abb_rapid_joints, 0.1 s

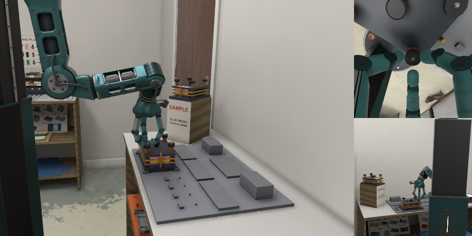R joints -24 -1 102 41 -103 93, 315 178 113, 0 0 -100, 49 -87 0, 27, tips 0 -23 152, 18 10 152, -19 11 152. Torso joints 832. Base. Camera 567 -718 425, -16 96 -24, 98 17 3
MoveAbsJ [-23.6,-0.7,102.5,40.7,-102.7,93.2], vmax, fine, tool0;
g_MoveTo 26.9;
Set_thumb [0.0,-22.7,151.8];
Set_index [17.9,10.4,151.6];
Set_middle [-18.9,10.9,151.8];
Set_torso [832.0];
Set_base [0.0,0.0,0.0];

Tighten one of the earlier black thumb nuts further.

MoveAbsJ [-24.1,1.2,99.0,40.4,-107.2,85.2], vmax, fine, tool0;
Set_thumb [0.0,-22.7,152.8];
Set_index [20.0,11.4,152.6];
Set_middle [-19.9,11.9,152.8];
Set_base [0.1,0.0,0.0];
